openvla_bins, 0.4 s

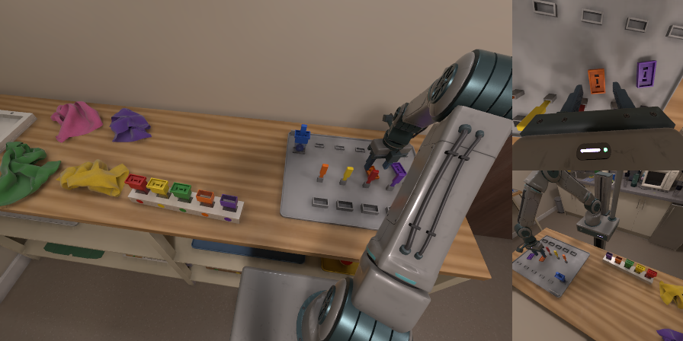R 423 -16 841, -1 57 82, 100 -6 5, 56. Base. Camera 1572, 0 -61 -79

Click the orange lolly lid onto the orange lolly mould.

128 129 129 128 128 128 130 128 128 128
